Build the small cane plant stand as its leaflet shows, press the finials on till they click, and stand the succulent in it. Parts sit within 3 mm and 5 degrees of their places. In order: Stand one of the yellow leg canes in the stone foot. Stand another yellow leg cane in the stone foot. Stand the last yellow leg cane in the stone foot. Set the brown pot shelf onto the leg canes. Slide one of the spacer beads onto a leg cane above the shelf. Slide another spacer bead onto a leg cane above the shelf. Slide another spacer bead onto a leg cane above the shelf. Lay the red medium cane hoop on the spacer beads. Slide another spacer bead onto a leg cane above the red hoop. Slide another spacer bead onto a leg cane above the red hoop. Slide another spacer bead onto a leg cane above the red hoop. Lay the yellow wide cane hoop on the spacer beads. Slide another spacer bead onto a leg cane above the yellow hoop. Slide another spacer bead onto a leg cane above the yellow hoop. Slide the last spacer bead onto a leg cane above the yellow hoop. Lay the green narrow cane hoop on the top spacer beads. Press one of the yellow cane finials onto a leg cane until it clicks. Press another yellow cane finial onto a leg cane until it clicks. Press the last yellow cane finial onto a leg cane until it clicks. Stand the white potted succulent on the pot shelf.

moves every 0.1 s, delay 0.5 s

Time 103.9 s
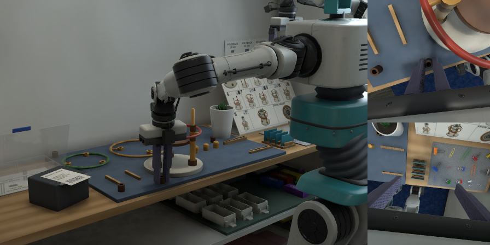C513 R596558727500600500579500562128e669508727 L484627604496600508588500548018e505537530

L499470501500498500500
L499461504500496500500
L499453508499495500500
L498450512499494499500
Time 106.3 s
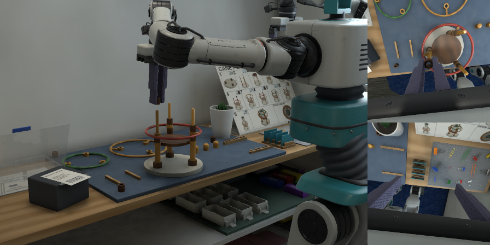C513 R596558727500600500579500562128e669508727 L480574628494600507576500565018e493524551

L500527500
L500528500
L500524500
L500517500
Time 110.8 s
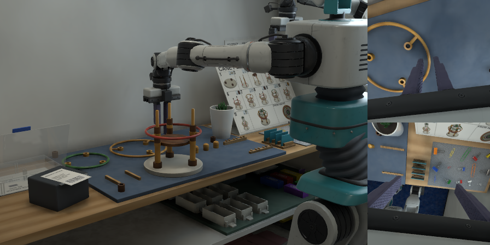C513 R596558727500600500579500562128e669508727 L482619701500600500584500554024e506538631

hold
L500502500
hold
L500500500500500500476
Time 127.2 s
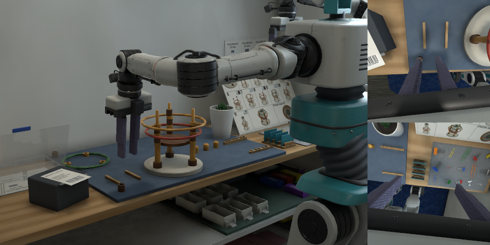C513 R596558727500600500579500562128e669508727 L459607595494600507570499572032e506537528

hold
hold
L499506500
L500513500
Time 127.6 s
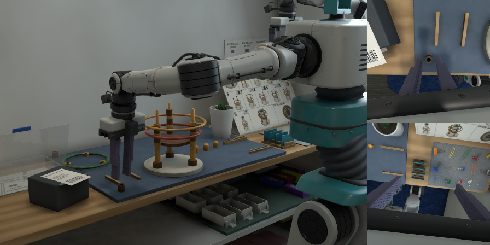C513 R596558727500600500579500562128e669508727 L456618589494600506566500575032e507538528

L500516501
L500515501
L500513500
L500510499
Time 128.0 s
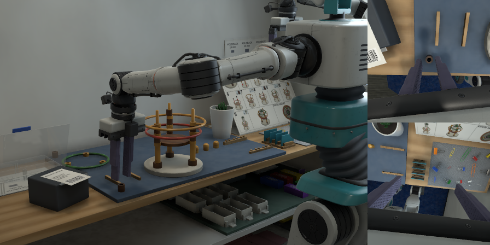C513 R596558727500600500579500562128e669508727 L456618589493600506566500575032e507538528

L500506500
hold
hold
L500499500500500500468
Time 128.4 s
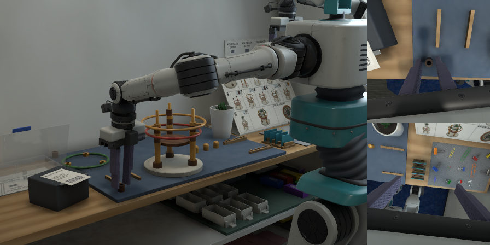C513 R596558727500600500579500562128e669508727 L456625589494600506566500575032e506537529

hold
hold
hold
hold
hold
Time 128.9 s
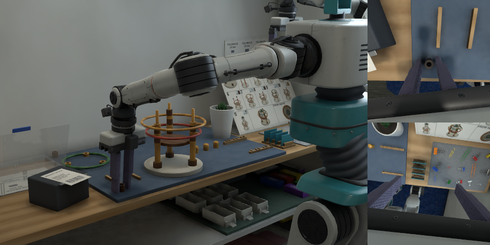C513 R596558727500600500579500562128e669508727 L456627589493600506566500575032e505537530

L500499500
L500493500
L501486501
L504479505
L507473511500501500500
L512465519500503500500
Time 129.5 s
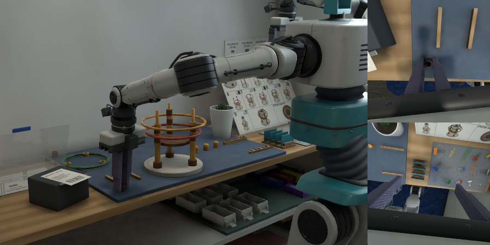C513 R596558727500600500579500562128e669508727 L456627589494600506566500575019e505537530

L515459525500503499500
L516457528500503499500
L517457529500504499500
L518457530500504500500
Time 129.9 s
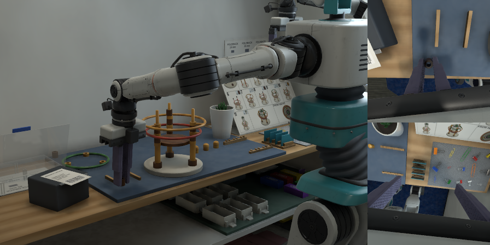C513 R596558727500600500579500562128e669508727 L457621590493600506566500575019e506537528

L518458530500504500500
L518459531500504499500
Re500499500 L519460531500503499500e485481525
L519462532
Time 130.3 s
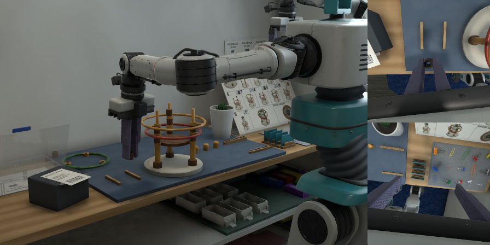C513 R596558727500600500579500562128e669508727 L463604600493600507569500572019e505536530

L518465531500502500500
L515476525
L510486517
L505494509
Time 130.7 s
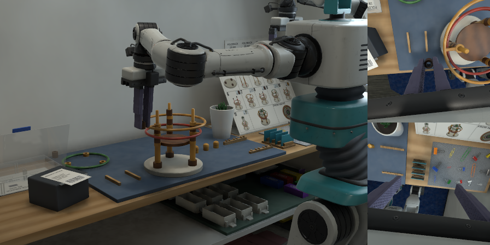C513 R596558727500600500579500562128e669508727 L471585613494600507574500568019e499531538

hold
hold
hold
hold
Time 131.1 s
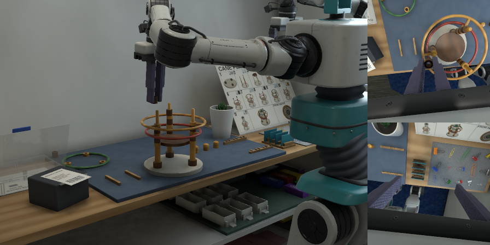C513 R596558727500600500579500562128e669508727 L479571626494600506575501566019e494522549

L500507500
L500514500
L500517500
L500516500
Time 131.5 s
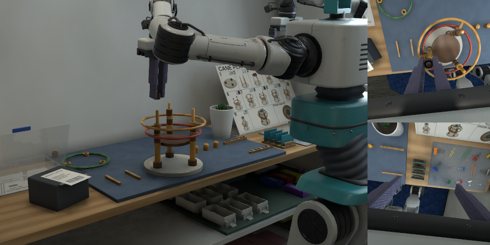C513 R596558727500600500579500562128e669508727 L480569628494600507575500566019e493521551

L500514500
L500511500
L500511500
L500512500
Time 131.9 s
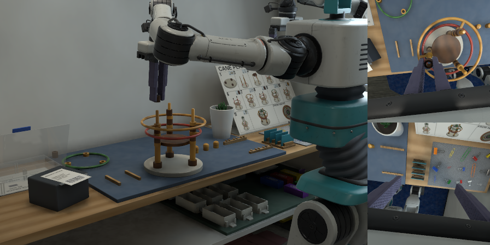C513 R596558727500600500579500562128e669508727 L480572628494600507575500566019e493522551

L500516500
L500520500
L500516500
L500510500
